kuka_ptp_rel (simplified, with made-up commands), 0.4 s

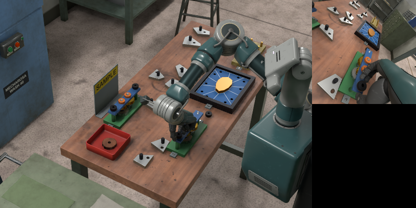R joints 113 3 -111 103 -72 103 -4, 408 34 87, -2 1 -100, 11 -99 -1, 32, tips 15 23 124, 23 70 125, 6 70 125, -10 41 65, -22 40 59. Torso joints 641. Base. Camera -361 1112 1347, 48 -59 -65, -76 -65 3

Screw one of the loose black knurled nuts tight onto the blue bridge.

PTP_REL {A1 2.58, A2 8.12, A3 0.25, A4 18.18, A5 -24.75, A6 -10.75, A7 -31.70}
GRIP(32.2)
SET_ring({ring_x 0.1, ring_y -0.1, ring_z 1.2})
SET_little({little_x 0.7, little_y -0.5, little_z 1.2})
